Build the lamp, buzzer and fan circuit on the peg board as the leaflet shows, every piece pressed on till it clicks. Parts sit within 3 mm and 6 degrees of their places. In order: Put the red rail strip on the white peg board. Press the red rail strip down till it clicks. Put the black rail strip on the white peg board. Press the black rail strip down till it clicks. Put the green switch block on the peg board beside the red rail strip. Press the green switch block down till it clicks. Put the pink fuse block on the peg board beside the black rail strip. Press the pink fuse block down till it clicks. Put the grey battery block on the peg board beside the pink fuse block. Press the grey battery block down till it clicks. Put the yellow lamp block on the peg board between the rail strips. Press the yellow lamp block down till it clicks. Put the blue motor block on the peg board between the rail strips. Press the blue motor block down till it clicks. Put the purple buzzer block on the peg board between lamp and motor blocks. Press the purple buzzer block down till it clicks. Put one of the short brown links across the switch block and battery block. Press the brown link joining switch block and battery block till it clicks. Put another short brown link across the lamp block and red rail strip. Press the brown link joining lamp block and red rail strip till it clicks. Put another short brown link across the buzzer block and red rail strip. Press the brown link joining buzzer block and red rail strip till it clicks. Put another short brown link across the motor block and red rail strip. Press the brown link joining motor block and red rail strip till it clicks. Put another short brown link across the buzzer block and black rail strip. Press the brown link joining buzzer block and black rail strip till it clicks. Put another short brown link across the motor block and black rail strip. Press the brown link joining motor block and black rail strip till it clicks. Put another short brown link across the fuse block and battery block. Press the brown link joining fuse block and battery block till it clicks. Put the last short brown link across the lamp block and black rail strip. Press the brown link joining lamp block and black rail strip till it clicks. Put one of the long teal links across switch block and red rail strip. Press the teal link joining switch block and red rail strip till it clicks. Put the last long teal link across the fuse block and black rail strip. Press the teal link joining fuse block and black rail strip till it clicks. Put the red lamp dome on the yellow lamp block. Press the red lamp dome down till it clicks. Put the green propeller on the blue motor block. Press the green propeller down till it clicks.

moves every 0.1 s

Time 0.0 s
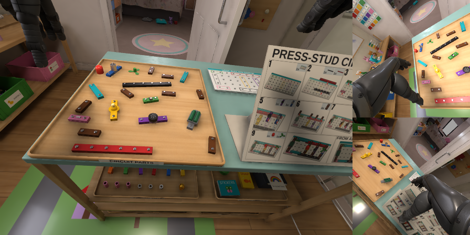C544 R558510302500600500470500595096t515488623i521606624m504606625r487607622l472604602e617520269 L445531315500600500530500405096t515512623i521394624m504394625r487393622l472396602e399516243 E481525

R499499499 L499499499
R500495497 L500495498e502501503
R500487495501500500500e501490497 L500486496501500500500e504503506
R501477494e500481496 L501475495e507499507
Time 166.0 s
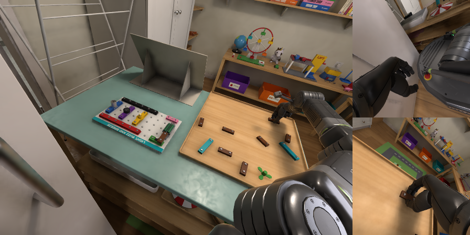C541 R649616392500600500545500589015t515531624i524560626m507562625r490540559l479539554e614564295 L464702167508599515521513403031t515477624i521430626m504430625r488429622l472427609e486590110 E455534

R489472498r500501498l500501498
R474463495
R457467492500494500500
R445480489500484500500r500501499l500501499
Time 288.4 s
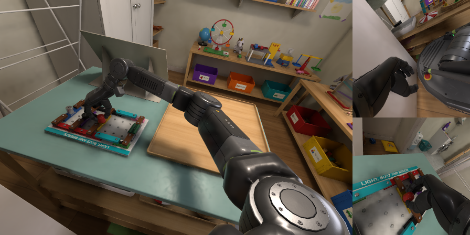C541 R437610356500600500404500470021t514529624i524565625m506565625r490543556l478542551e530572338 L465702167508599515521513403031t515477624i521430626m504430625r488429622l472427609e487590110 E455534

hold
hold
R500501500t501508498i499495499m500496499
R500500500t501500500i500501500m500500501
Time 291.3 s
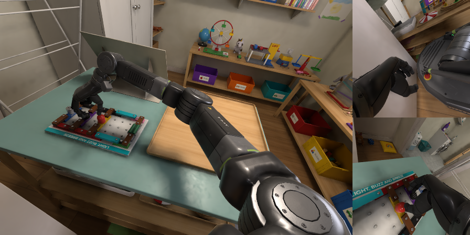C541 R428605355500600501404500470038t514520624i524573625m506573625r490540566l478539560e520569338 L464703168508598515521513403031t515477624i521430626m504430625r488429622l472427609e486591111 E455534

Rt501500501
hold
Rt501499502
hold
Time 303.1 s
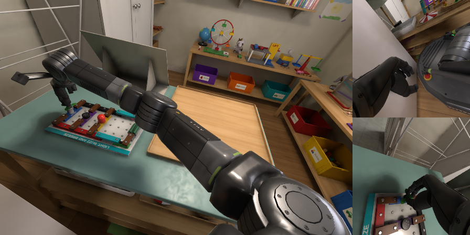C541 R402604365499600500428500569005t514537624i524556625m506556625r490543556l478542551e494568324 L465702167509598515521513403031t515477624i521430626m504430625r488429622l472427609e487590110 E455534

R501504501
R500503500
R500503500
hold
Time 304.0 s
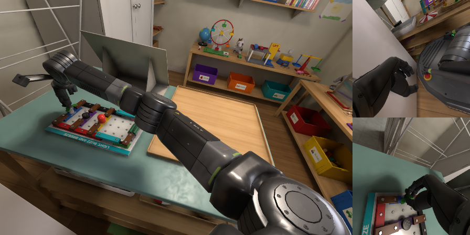C541 R402605365500600500428500569006t514535624i524556625m506556625r490543556l478542551e494568323 L465702167509598515521513403031t515477624i521430626m504430625r488429622l472427609e487590110 E455534

Rt500499500i500502500m500502500
Rt500498500i500503500m500503500
Rt500497500i500504500m500504500
Rm500503500
R500499500m500502500r500498504l501498503
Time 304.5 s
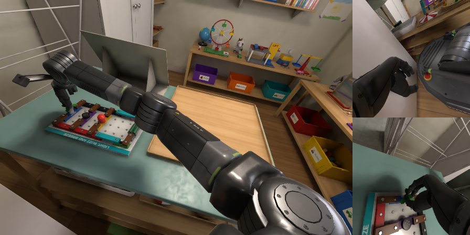C541 R402605365500600500428500569014t514532624i524561625m506561625r490543556l478542551e494568323 L465702167509598515521513403031t515477624i521430626m504430625r488429622l472427609e487590110 E455534

R500498500t501498500i500502500m500503500r500499503l500499503
R500491500t501498500i500503500r500498507l500499504
R500484501t501503500i500497500m501497500r500499508l501498507
R500485501t500505500i500495500l501498506
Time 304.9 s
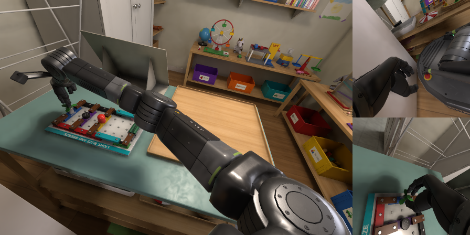C541 R402602365500600500428500569017t515531624i524563625m506563625r490540563l478540556e493566323 L465702167509598515521513403031t515477624i521430626m504430625r488429622l472427609e487590110 E455534

R500492500m500495500
R501497500t500504500i500495500m500495500
Rt500504500i500495500m500495500
R501499501t500504500i500495500m500495500
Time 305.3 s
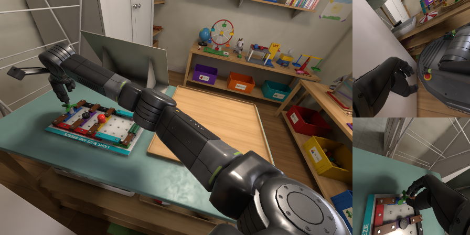C541 R402600365500600500428500569005t515536624i524556626m507556625r490540566l479539560e493565323 L465702167509598515521513403031t515477624i521430626m504430625r488429622l472427609e487590110 E455534

R500500501t500504500i500494500m500495500
R500500501t500504500m500496500
R501500501t500504500
R501501501t500505499i499496499m500497499r500500499l500500499
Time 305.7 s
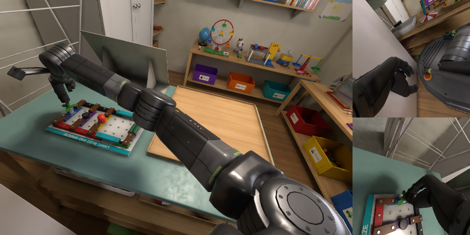C541 R402600365500600500428500569000t515541625i524551626m507551625r490540566l479539560e493565323 L465702167509598515521513403031t515477624i521430626m504430625r488429622l472427609e487590110 E455534

Rt501512495i498494497m499494497r500500497l500500498
R500501500t501511496l501500497
R500501500t500503499i499499499m500498499r500500497
R501502500t500503499r500500497l501501497
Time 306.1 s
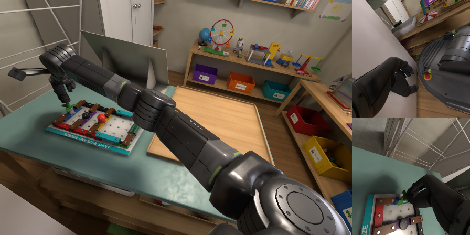C541 R401601365500600500428500569000t515542624i524550625m506550625r490540563l479539557e493566323 L465702167509598515521513403031t515477624i521430626m504430625r488429622l472427609e487590110 E455534

Rr500500497
R501501500r500501498
R501502500l500501499
R500503500
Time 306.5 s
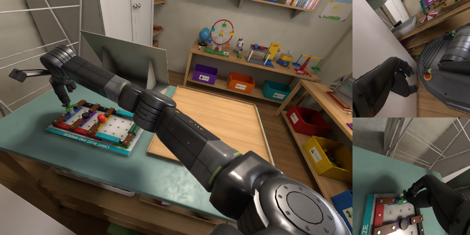C541 R402602365500600500428500569000t515542624i523551625m507550625r490541561l479540555e493566323 L465702167509598515521513403031t515477624i521430626m504430625r488429622l472427609e487590110 E455534

R501504501
R501507500
R501510500t501507498i499496499m499497499l500500501
R501513500t502514495i498491498m499494498
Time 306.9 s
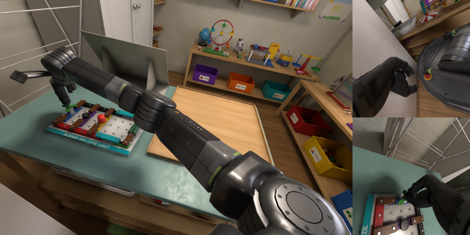C541 R401602366499600501428499569000t515542624i523550625m506550624r490541560l479541554e493567323 L465702167508598515521513403031t515477624i521430626m504430625r488429622l472427609e487590110 E455534

R501517501t503520492i497489496m499491496r500501498l500500499
R501518501t503520492l500500498
R501520501r500501497
Rr499501497l500501498
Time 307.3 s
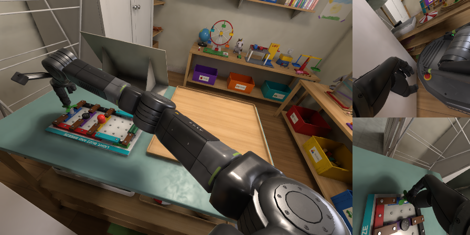C541 R400603366498600501428498569000t514542624i522547625m507548623r490542558l478541553e492568324 L464703168508598515521513403031t515477624i521430626m504430625r488429622l472427609e486591111 E455534

hold
hold
R501508501t503517493i499494497m499494498
R503496501t502510496i500501500m499499499r500500503l500500501
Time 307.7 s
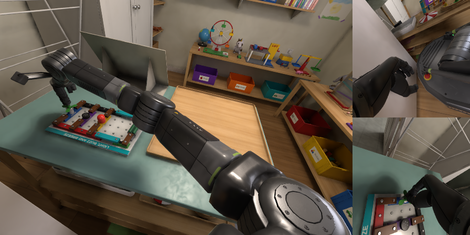C541 R401603366499600501428499569000t514542624i523547625m507548624r490543556l478542552e492567323 L464703168509598515521513403031t515477624i521430626m504430625r488429622l472427609e486591111 E455534

R509490498499500499500t501496500i501509501m500508501r501497505l501498505e513496510
R520484494t501486500i502518502m501516501r500498505l501498507
R534476489t500481501i501519501m500519502
R545471485t500479501i500521500m500521501r500500502l500499503
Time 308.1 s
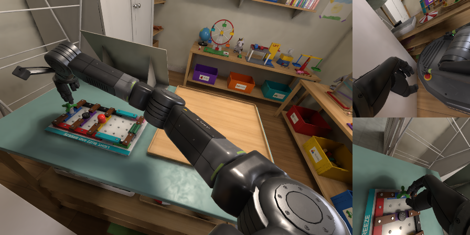C541 R409597363500600500428500569017t515531624i524562626m507563625r490540562l479540558e502567329 L465702167509598515521513403031t515477624i521430626m504430625r488429622l472427609e487590110 E455534

R551467482t500481500i499519499m500519500r500500502
R553467481t500483500i499517499m500516500r500500502
R554467481m500510500r500500502
R552468482i500505500r500500502
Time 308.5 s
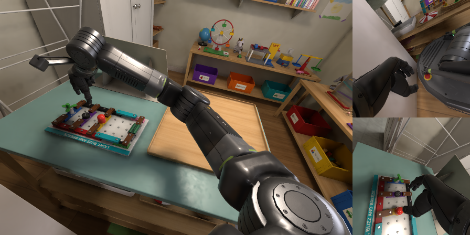C541 R427586356499600501428499569056t515511625i523582626m507583625r490540564l478539559e520567337 L465702167509598515521513403031t515477624i521430626m504430625r488429622l472427609e487590110 E455534

R546470485r500500502e535490509
R539474487e529489506
R528481490
R519487493
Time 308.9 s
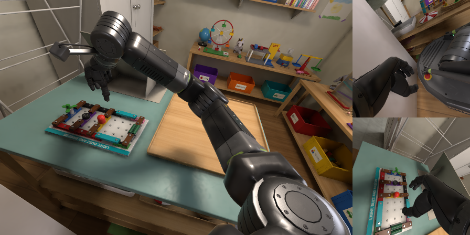C541 R446574350499600500428499569063t515508625i523585626m506585625r490540566l478539559e532565340 L464703167508598515521513403031t515477624i521430626m504430625r488429622l472427609e487591110 E455534

R509494497
hold
hold
hold
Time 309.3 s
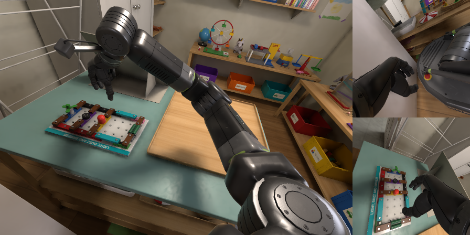C541 R449573349500600500428500569063t515508625i523585626m506585625r490540566l478539559e534564340 L465703167508598515521513403031t515477624i521430626m504430625r488429622l472427609e487591110 E455534

hold
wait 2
R498500500
hold
hold
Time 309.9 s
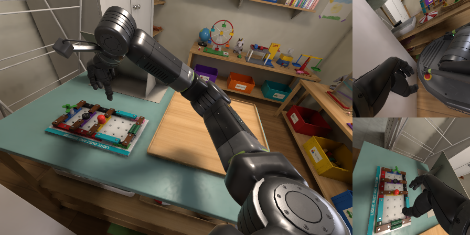C541 R448573349500600500428500569063t515508625i523585626m506585625r490540566l478539559e534564340 L465703167508598515521513403031t515477624i521430626m504430625r488429622l472427609e487591110 E455534

hold
hold
hold
hold
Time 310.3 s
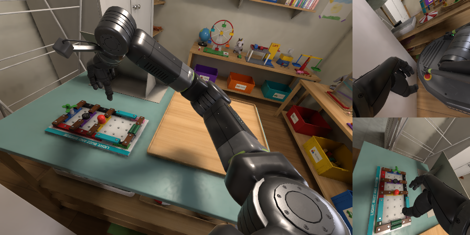C541 R448573349500600500428500569063t515508625i523585626m506585625r490540566l478539559e534564340 L465703167508599515521513403031t515477624i521430626m504430625r488429622l472427609e487591110 E455534

hold
hold
hold
hold
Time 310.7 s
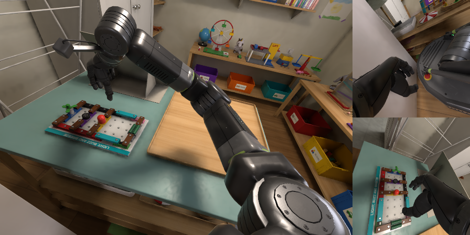C541 R448573349500600500428500569063t515508625i523585626m506585625r490540566l478539559e534564340 L465703167508599515521513403031t515477624i521430626m504430625r488429622l472427609e487591110 E455534

done
